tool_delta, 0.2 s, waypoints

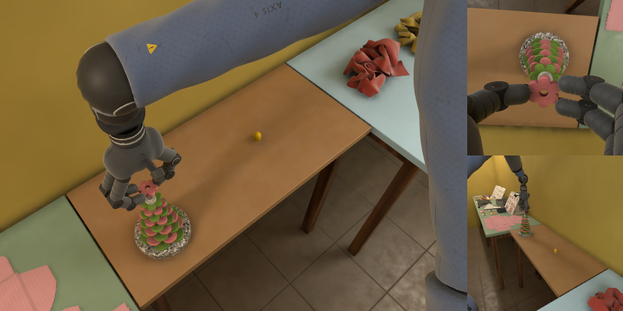R -179 673 392, -1 100 -1, -77 -1 -64, 28, tips 0 -28 158, 15 23 160, -15 23 160. Base. Camera 893, 0 82 58, 100 0 0

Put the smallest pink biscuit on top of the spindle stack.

R501500499501500500485t500507497i500494498m500494498 B500500500
